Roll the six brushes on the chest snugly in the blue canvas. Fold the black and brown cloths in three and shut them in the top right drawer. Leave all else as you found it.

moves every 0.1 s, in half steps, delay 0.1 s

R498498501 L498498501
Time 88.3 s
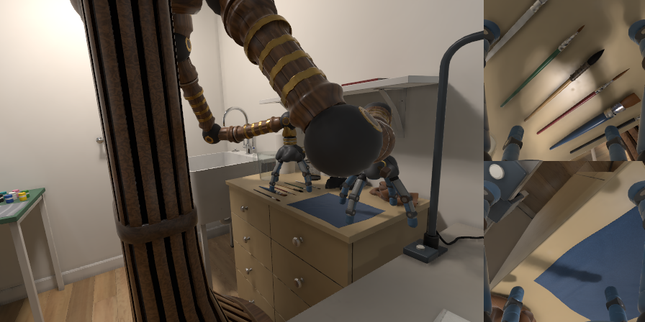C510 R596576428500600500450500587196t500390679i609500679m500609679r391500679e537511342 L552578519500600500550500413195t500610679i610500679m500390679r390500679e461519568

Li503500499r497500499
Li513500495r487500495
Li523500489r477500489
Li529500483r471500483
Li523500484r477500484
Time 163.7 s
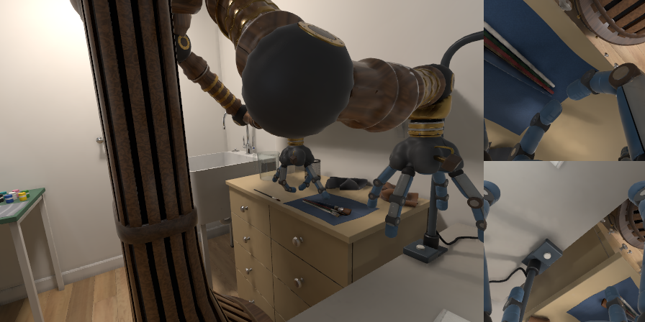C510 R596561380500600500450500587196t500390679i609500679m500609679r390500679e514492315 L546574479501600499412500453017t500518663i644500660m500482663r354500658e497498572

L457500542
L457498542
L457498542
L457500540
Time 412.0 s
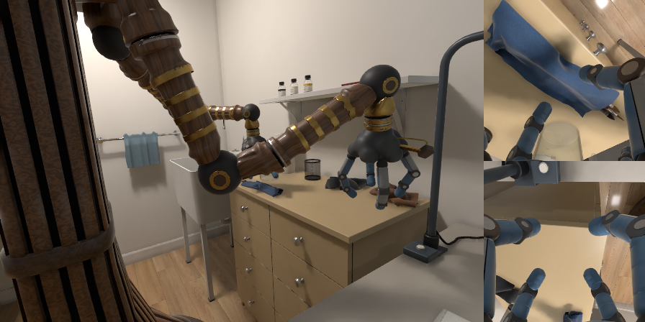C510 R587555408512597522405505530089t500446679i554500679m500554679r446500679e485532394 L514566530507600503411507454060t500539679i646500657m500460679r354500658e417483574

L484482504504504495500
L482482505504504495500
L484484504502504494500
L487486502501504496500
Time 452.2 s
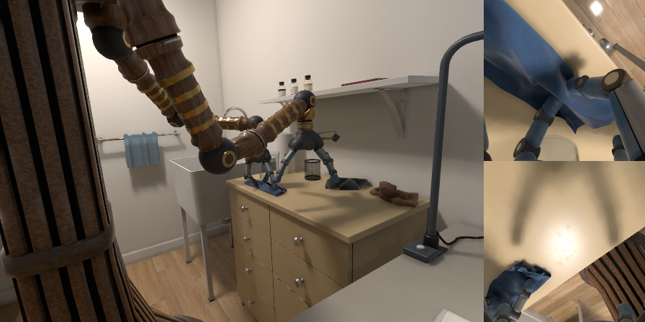C510 R559561481500600500413500450196t500364659i638500662m500638662r362500662e482525419 L517580537500600499413500450015t500518676i629500670m500483676r372500670e417494567

Li497500502r502500501
Li496500502r503500502
Li496500502r503500502
Li496500502r503500502
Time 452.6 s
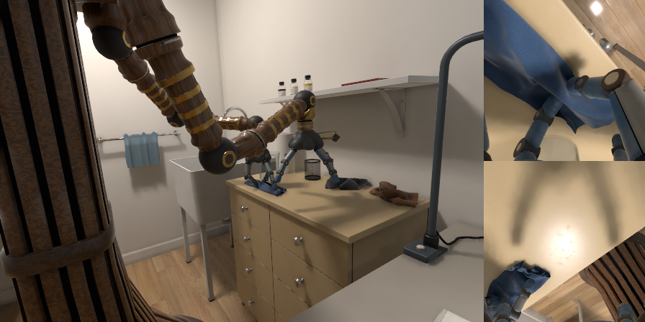C510 R559560481500600500413500450196t500364659i638500662m500638662r362500662e482525419 L517580537500600499413500450015t500518676i626500672m500483676r374500672e417494566

Li497500502r503500502
Li497500502r503500501
Lr502500501
hold
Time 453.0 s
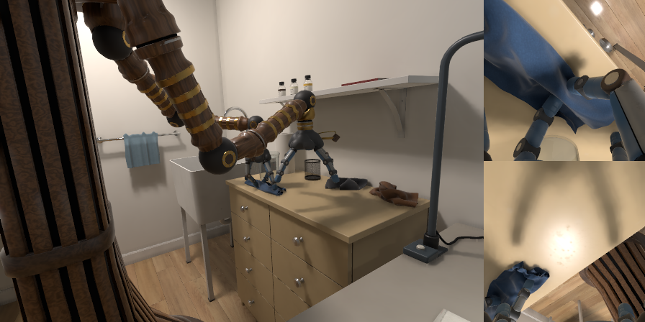C510 R559560481500600500413500450196t500364659i638500662m500638662r362500662e482525419 L517580537500600499413500450015t500518676i623500673m500483676r378500674e417494567

hold
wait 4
Li502500498r498500498
hold
hold
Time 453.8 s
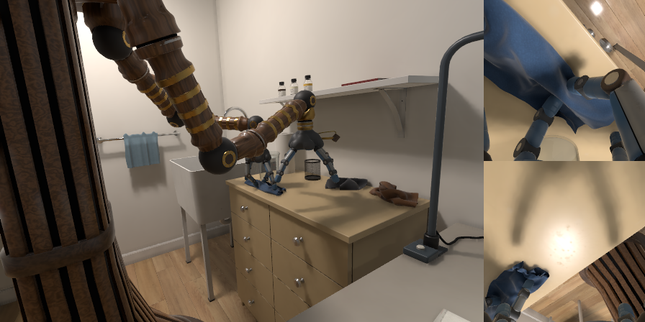C510 R559560481500600500413500450196t500364659i638500662m500638662r362500662e482525419 L517580537500600499413500450015t500518676i624500672m500483676r377500673e417494567

Li502500498r496500498
Li503500498r496500497
Li504500498
Li504500497r497500498
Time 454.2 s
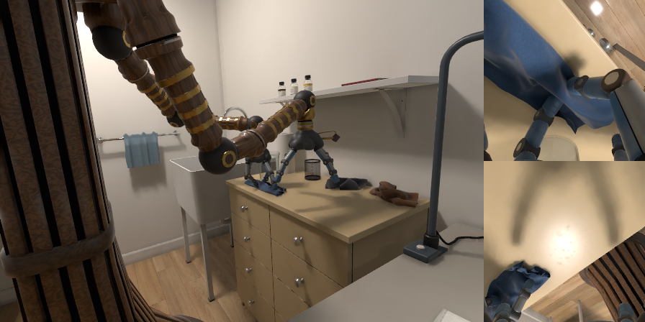C510 R559560481500600500413500450196t500364659i638500662m500638662r362500662e482525419 L517580537500600499413500450015t500518676i627500670m500483676r373500670e417494567

Li503500498r495500497
Li502500498r495500497
Li504500497
Li504500497r497500497
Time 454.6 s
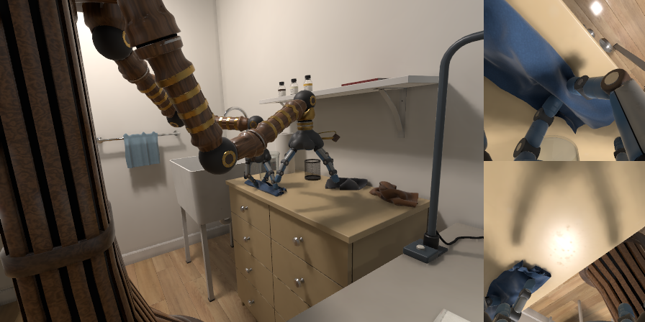C510 R559560481500600500413500450196t500364659i638500662m500638662r362500662e482525419 L517580537500600499413500450015t500518676i632500667m500483676r368500667e417494566

Li504500497r497500497
Li504500497r496500497
R498498501500504500500 Li504500497r494500496
R494500505498510499500 Li504500497r494500496
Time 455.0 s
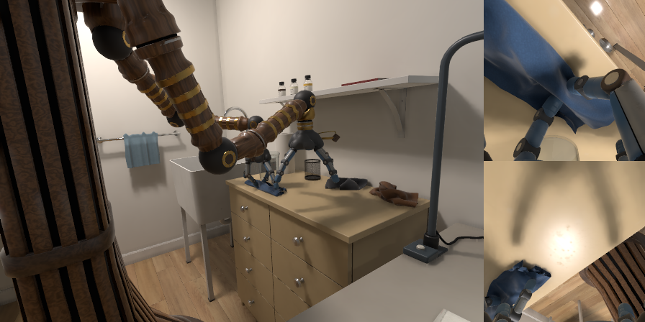C510 R559560481500600500412500452196t500364659i638500662m500638662r362500662e482525420 L517580537500600499413500450015t500518676i636500664m500483676r363500663e417494566

R493502508498516499500 Li504500497
R493502510499520498500
R490504512499522498500 Li502500498r499500499
R487506515499526498500
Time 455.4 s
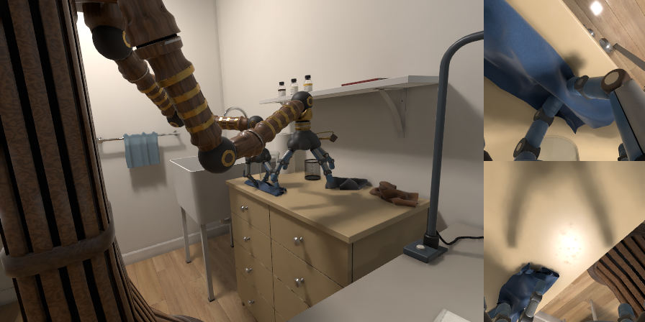C510 R557562484502600498406501467196t500364659i638500662m500638662r362500662e481525421 L517580537500600499413500450015t500518676i639500661m500483676r360500661e417494566

R489508518499530498500
R488508519499534498500
R486508521497536497500
R486508521497534497500
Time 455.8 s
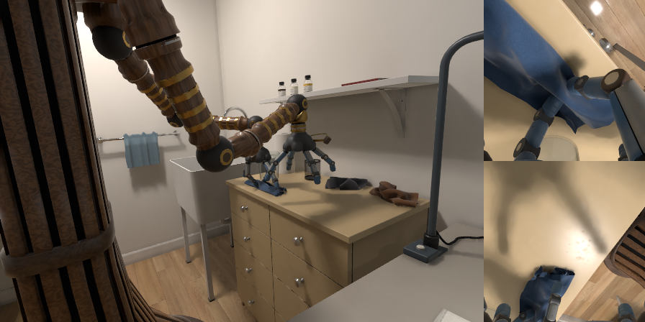C510 R555564489503600496400503493196t500364659i638500662m500638662r362500662e479524424 L517580537500600499413500450015t500518676i639500661m500483676r360500661e418494566

R488508519499534496500
R489508518499536496500
R489510518497536497500
R489510516497536497500
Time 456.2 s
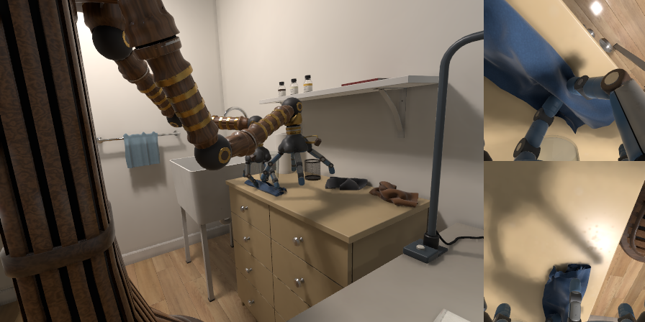C510 R553566493504600493402505517196t500364659i638500662m500638662r362500662e477523427 L517580537500600499413500450015t500518676i639500661m500483676r360500661e418494566

R489510516501534496500
R490512514503534497500e489494518
R490512514501536498500
R489510516501536496500
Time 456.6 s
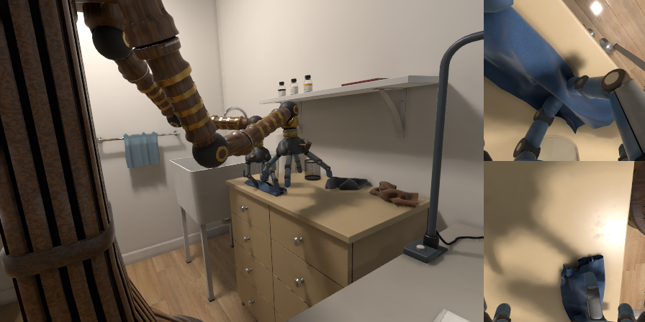C510 R550569497504600492412507547196t500364659i638500662m500638662r362500662e475522430 L517580537500600499413500450015t500518676i639500661m500483676r360500661e418494566

R490510514503534497500
R491512510503534497500
R490514512501536496500m497500500
R492516514499538496500m496500500
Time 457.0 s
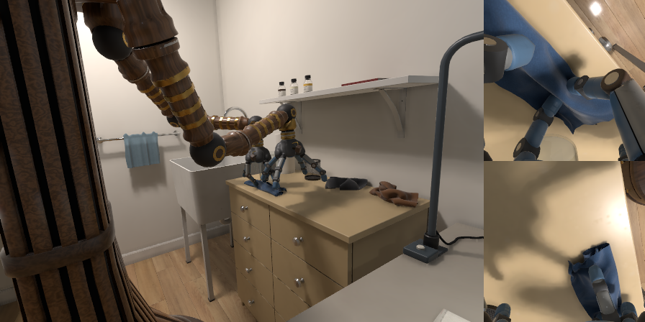C510 R548571499503600495425506566196t500364659i638500662m509637662r362500662e473522431 L517581539499600499415498448015t500518676i634496665m501483676r360500661e418494566

R493516517497538495500m491501500
R495516517495538494500m488501499 Lt500500501i505504496
R497518516491538495500m484503498 Li505504497
R499518516489538495500m483504497 Li505504497m499503499
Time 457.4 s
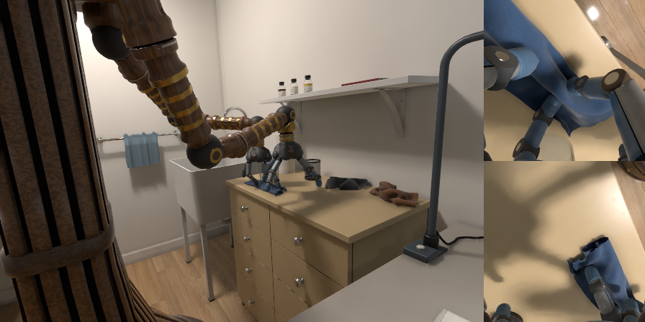C510 R546573500503600499435502576196t500364659i638500662m512634664r362500662e471523430 L517581540497600497417495445016t500517676i630492668m501482676r360500661e419494566

R499516516487536494500m481506496
R501514517483534495500m480507496 Li503504498
R504512516480530496500m479507495 Li503504498
Rm479507495 Li503504498
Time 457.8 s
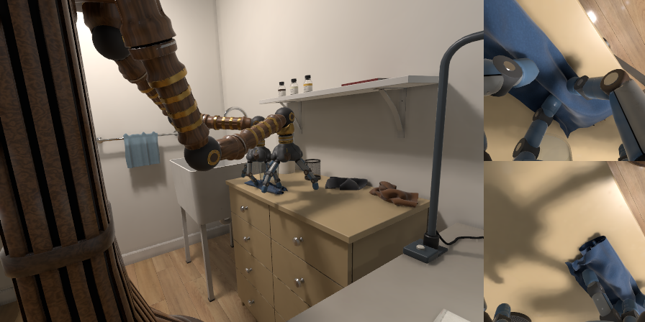C510 R546574501504600501441501581196t500364659i638500662m509636663r362500662e469524428 L517581540496600495418493443016t500517676i622484672m501482677r360500661e419494566

Rm479506494 Li504504498
Rm480506494 Li505505498
Rm482506494 Li505505498
Rm482506494 Li504505498
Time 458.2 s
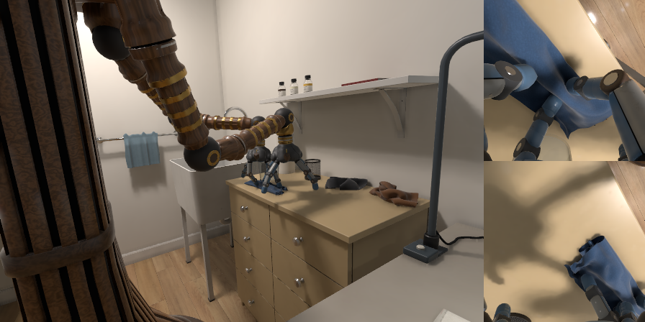C510 R546575501504600501441502580196t500364659i638500662m503638662r362500662e469524428 L517581540496600494418493443014t500517676i616476674m500483676r360500661e419494566

Rm482506494 Li504505499
Rm482506494 Li505505498
Li506505498
Rm483506494 Li505505499
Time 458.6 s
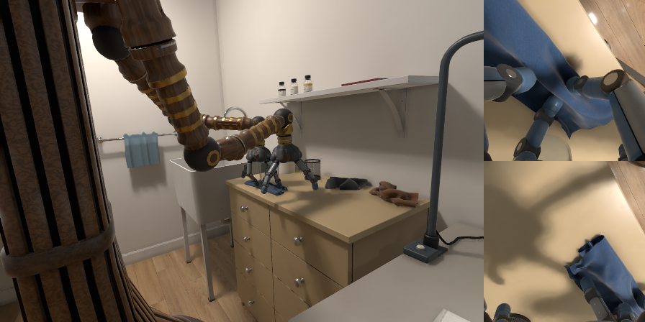C510 R546575501505600500441503580196t500364659i638500662m500638661r362500662e469524428 L517581540496600494418493443014t500518677i611472675m500484676r360500661e419494566

Li505505499
Li505505499
Rm485504495 Li503505499
Li503505499
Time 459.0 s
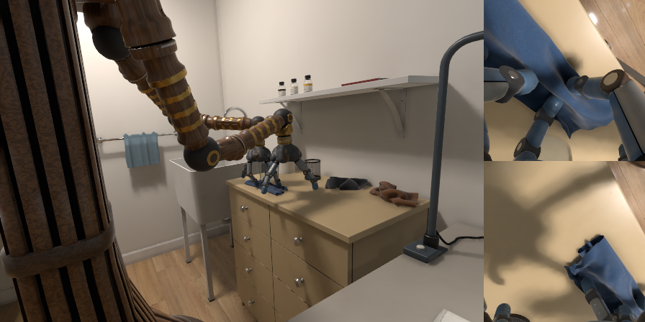C510 R545575501505600500440503580196t500364659i638500662m499640661r362500662e469524428 L517581540496600494418493443014t500518677i605471678m500484676r360500661e419494566

Rm486503496 Li504505499
R507502512
R507502512485524502500m486503496 Li507505499
R507502512485520502500 Li506505499
